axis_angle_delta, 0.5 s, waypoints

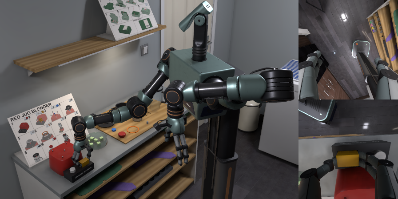R 603 -222 65, 0 0 -100, 87 49 0, 45, tips 0 -32 144, 12 30 146, -12 30 146. L 315 327 444, 0 0 -100, 0 -100 0, 126, tips 0 75 145, 12 -74 147, -12 -74 147. Base. Camera 725 1209 1158, -30 -84 -46, -94 34 -2

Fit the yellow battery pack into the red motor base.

right position: -0.3 -0.1 1.2; rotation: -0.23 0.96 -0.18 0.4; gripper: 5.3; thumb: 0.0 -0.3 0.0; index: 0.0 0.4 0.0; middle: 0.0 0.4 0.0
left position: 0.0 0.0 0.0; rotation: 0.26 -0.96 0.12 0.1
base: 0.0 0.0 0.0
